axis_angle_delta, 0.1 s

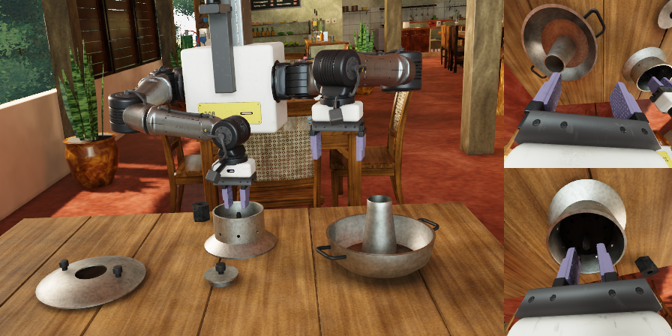R 497 144 109, 0 0 -100, 2 -100 0, 30. L 577 402 256, 0 0 -100, -9 -100 0, 80. Base. Camera 1611 530 526, -92 -28 -27, -27 96 -7

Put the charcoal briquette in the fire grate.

right position: -2.0 -2.2 2.8; rotation: 0.01 0.01 -1.00 4.1; gripper: 6.4
left position: -0.9 3.7 -3.5; rotation: 0.00 -0.01 -1.00 6.3
